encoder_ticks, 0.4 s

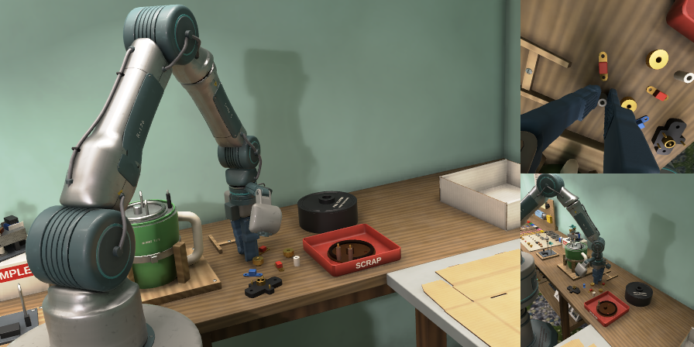R joints 16 42 105 0 34 -145, 550 -150 15, -1 0 -100, -77 -63 1, 12. Torso joints 171. Camera -866 -457 681, 93 17 -31, 15 -98 -10
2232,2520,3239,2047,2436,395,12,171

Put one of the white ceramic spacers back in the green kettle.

2230,2491,3241,2047,2463,396,9,171
